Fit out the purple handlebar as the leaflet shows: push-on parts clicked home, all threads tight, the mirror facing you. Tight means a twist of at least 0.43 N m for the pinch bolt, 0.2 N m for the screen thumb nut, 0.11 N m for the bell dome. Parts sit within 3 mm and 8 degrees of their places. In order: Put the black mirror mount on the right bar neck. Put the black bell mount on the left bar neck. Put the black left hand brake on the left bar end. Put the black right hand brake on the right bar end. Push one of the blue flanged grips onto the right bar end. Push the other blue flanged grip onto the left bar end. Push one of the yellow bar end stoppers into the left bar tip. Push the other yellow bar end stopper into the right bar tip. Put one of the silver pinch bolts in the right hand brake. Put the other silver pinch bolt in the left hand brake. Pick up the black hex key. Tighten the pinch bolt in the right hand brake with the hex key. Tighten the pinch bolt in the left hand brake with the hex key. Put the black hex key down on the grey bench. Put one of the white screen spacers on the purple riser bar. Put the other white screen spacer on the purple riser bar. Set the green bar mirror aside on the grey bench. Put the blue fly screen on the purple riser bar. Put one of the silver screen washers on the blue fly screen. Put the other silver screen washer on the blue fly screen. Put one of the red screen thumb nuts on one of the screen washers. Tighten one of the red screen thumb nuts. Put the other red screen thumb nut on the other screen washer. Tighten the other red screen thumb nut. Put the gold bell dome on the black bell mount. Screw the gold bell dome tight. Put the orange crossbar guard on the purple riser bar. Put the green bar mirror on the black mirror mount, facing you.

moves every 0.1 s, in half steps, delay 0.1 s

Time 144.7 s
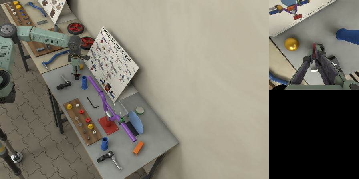C551 R445804520499600500513500401005e355739520

hold
R500500500
hold
hold
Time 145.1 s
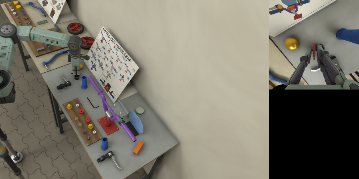C551 R445804520499600500513500401020e355739520

hold
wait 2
R500478500497514497540
R500458503493530496540
R496460510487554494540
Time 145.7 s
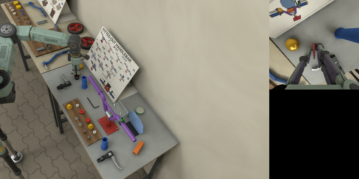C551 R445801520500600498506498400022e355738520

R493478517480574490540
R491492522474580485540
R491496522472580481539
R494500519469576475500
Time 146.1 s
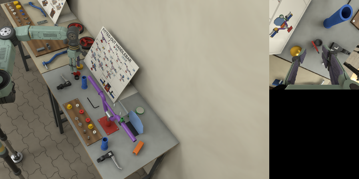C551 R444796523504599484462487408050e353745521

R495504517464570474500
R495508514461562471500e520550507
R497510513460558467500
R499512513459554464500
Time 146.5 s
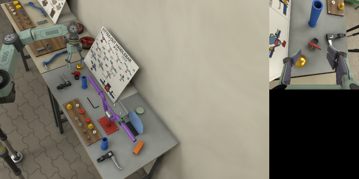C551 R443797528508588453416481450080e355757523

R501516511459548461500e531508504
R502516501465536467500e518496500
R499514492477522475500e511506502
R502514489486514485500e506512500
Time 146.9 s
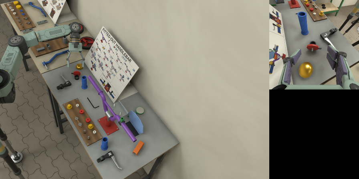C551 R443800529509569428402495482080e361762524

R501508493492508493500e507502501
R500502497497502497500e504500501
R500502500498500499500e500500500
R500502500
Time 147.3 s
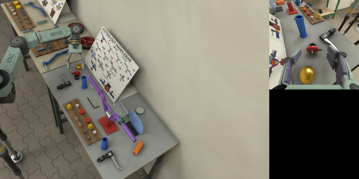C551 R443801527509565424401500487080e362764524

hold
hold
hold
hold
R502510489
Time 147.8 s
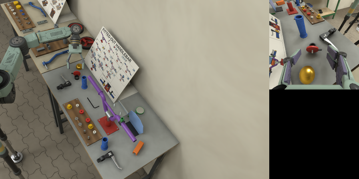C551 R443801527509565424401500487080e362764524

R503518479
R504522474
R503520476
R503516481
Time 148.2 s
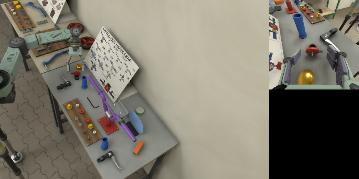C551 R443804524509565424401500488080e360766524

R501512487
hold
hold
hold
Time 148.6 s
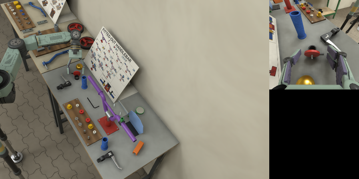C551 R444807521509565424401500487080e359768524

R500500500500502500460
R500500500500500500460
R501500498500500500460
R500500500498500499460
R500500500500500500460
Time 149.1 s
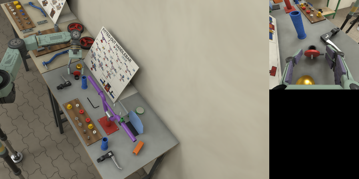C551 R444807521509565424401500488069e359768524

R500500500500500500460
R500500500500500500490
R500500500500500500490
R500500500500500500490
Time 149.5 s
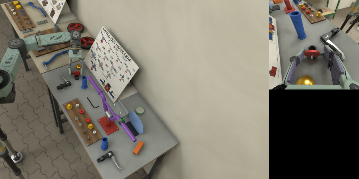C551 R444807521509564424401500488058e359768524

hold
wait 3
R499472504504500501500
R495446512510500504500
R483434538523498513500
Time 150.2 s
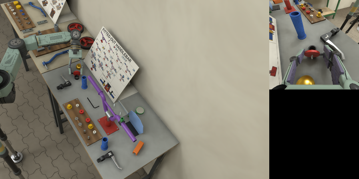C551 R444805521509565424401500488058e359767524

R470440567534496519500e503414497
R465444582544492523500e501390490
R464450580550492522500e497384482
R465452582554490524500e499396477
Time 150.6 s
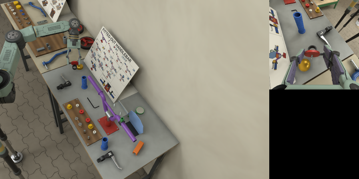C551 R439792533503581441402491483058e359749523

R467454580552488522500e500414476
R468456579555486522500e497436479
R468456579555484522500e499442477
R470456580557484521500
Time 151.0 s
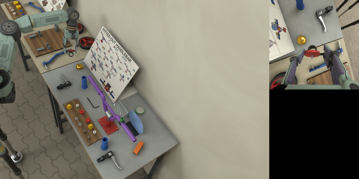C551 R431782550491597476406484470058e359731518

R471456578557486521500
R474454578557486521500e506466484
R477448581556486518500e508486494
R485442583555488516500e511500499
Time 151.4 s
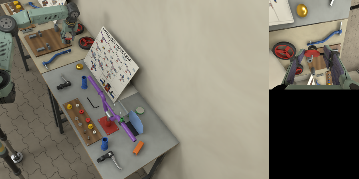C551 R425772567477596514412486454058e360720514

R492440581553490515500e521498500
R507450565546494511500e527494500
R514462547537496509500e526500501
R513478525523498507500
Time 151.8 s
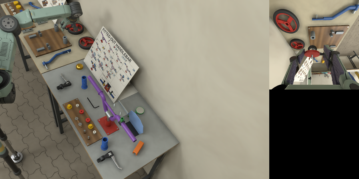C551 R423760583466582545417496444058e364719514

R505494507509500502500
hold
R500502500
hold
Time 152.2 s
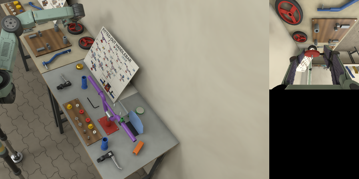C551 R425757586463576553418500443058e366719514

hold
hold
R501502498
hold
hold
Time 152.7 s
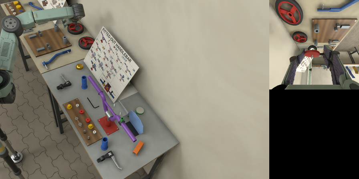C551 R425758586463577553418500443058e366719514

hold
hold
B500498500
B499495500
B498491500
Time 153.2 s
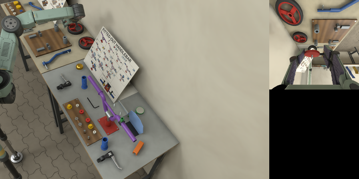C551 R425758586463577553418500443058e367719514

B497487500
B496483500
B496479500
B495477500
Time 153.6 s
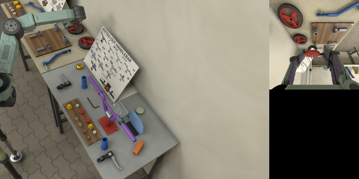C551 R428758580463577553418500443058e369719509

B494473500
B493471499
B493468499
B493465500
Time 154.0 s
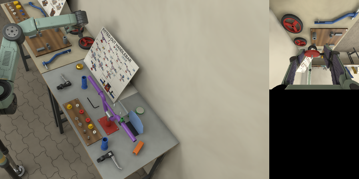C551 R432758569464577553418500443058e373719498

B492462500
B491460500
B491459500
B491458500
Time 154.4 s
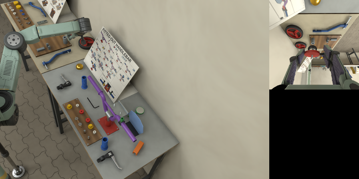C551 R439758553463576553418500443058e379719483

B491456500
B491456499
B490456499
B490455500
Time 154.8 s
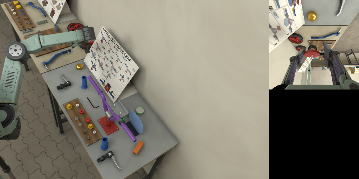C551 R447758535464576553418500443058e387719466

B490454500
B490454500
B491456499
B491458500
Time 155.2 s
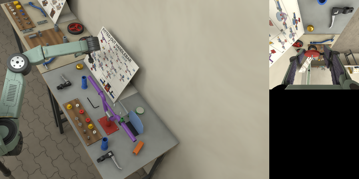C551 R454758516464576553417500443058e395719447

B491459500
B491460500
B492462500
B492463500
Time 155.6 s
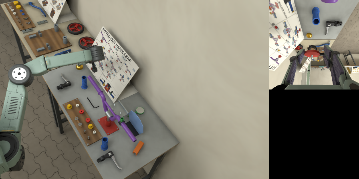C551 R460758502464576553417500443058e402719430

B492465499
B493469499
B494472500
B495475500
